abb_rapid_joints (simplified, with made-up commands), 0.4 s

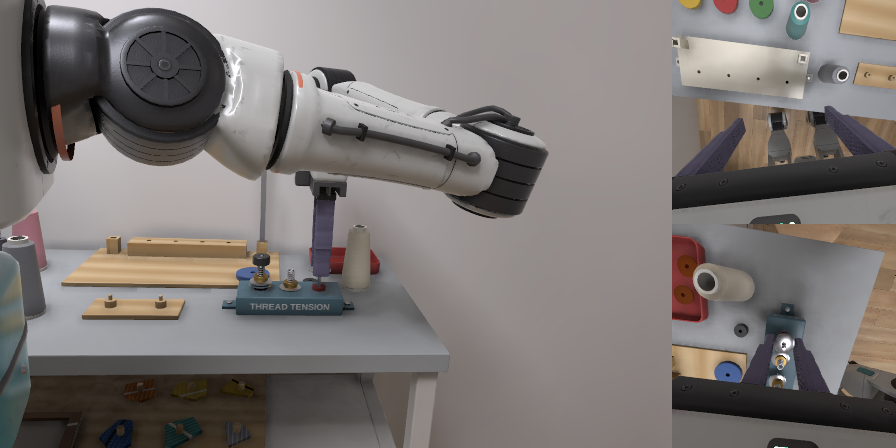R joints -20 79 31 111 -96 103 -59, 336 -486 72, 0 0 -100, -96 27 0, 32. L joints 112 24 -86 106 -67 97 -96, 369 53 208, 0 0 -100, 0 -100 0, 128. Torso joints 290. Base. Camera -343 -218 316, 89 -38 -24, -38 -92 6
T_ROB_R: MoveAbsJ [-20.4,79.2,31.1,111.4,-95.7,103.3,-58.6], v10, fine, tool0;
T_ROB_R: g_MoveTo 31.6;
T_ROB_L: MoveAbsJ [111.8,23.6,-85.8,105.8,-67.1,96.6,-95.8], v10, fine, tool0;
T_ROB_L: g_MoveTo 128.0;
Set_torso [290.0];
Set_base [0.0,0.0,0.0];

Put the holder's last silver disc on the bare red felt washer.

T_ROB_R: MoveAbsJ [-24.0,78.9,31.5,111.6,-96.7,100.2,-58.8], v50, fine, tool0;
T_ROB_R: g_MoveTo 25.5;
